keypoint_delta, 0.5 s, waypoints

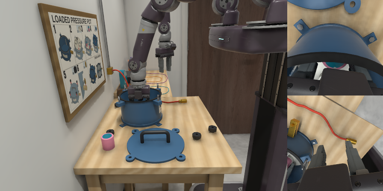R 107 228 1035, -1 100 0, 83 1 56, 42. L -39 364 789, -1 100 0, -100 -1 7, 60. Base. Camera 1243, -2 34 94, 100 7 0

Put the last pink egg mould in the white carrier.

R500500500 L497368492501499522491501476 B500500500
